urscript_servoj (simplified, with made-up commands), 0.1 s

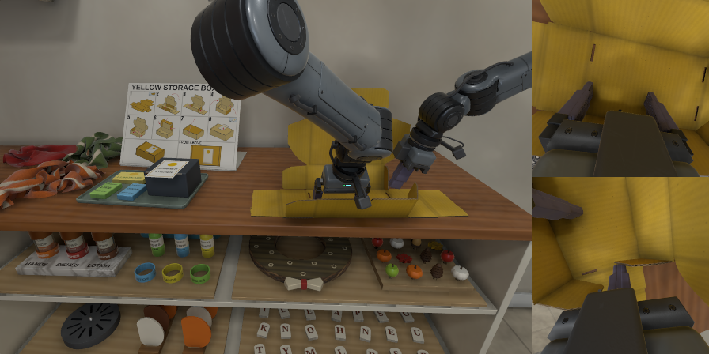R joints 26 42 -93 106 -15 -49 17, 247 -97 50, 22 22 -95, 97 -3 22, 0. L joints -35 3 -41 94 41 -30 2, 194 66 20, 47 2 -88, 4 -100 0, 94. Torso joints 697. Base. Camera -456 219 383, 91 4 -41, 4 -100 -1
right: servoj([0.4471, 0.7346, -1.6247, 1.8440, -0.2569, -0.8566, 0.3021])
right: rq_move(255)
left: servoj([-0.6045, 0.0582, -0.7087, 1.6391, 0.7213, -0.5318, 0.0376])
left: rq_move(0)
set_torso([0.697])
set_base([0.000, 0.000, 0.0000])

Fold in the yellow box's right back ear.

right: servoj([0.4689, 0.7734, -1.5201, 1.8704, -0.6242, -0.8304, 0.5085])
right: rq_move(254)
left: servoj([-0.5890, 0.0509, -0.7025, 1.6044, 0.7098, -0.5217, 0.0515])
set_torso([0.695])
set_base([0.000, 0.000, 0.0002])
